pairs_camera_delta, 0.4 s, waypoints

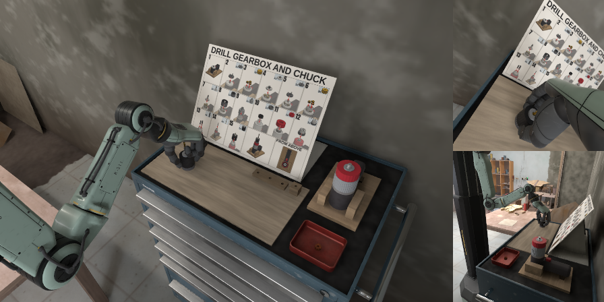R -121 24 987, 5 74 67, 76 -47 45, 34, tips 20 31 148, 31 84 150, 7 83 149, -13 48 74. Base. Camera 711, -5 -74 -67

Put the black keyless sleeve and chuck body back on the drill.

position x=+0 y=-3 z=-2 rotation rx=+0.0 ry=-0.1 rz=-0.1 grip=-15 thumb thumb_x=+2 thumb_y=+23 thumb_z=-6 index index_x=-2 index_y=-13 index_z=-3 middle middle_x=+0 middle_y=-12 middle_z=-3 ring ring_x=+0 ring_y=+2 ring_z=-5 | base forward=+0 left=+0 turn_left=+0.0
